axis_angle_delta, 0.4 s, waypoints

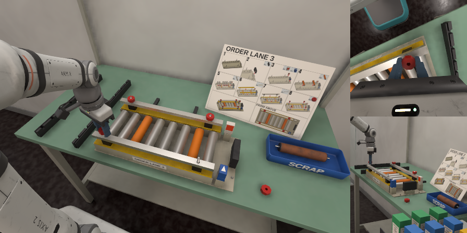R 379 145 120, 0 0 -100, 26 96 0, 29. Base. Camera 68 -235 616, 66 25 -71, 36 -93 1

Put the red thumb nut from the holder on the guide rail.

position: 0.0 0.0 -0.6; gripper: 0.0
base: 0.0 0.0 0.0
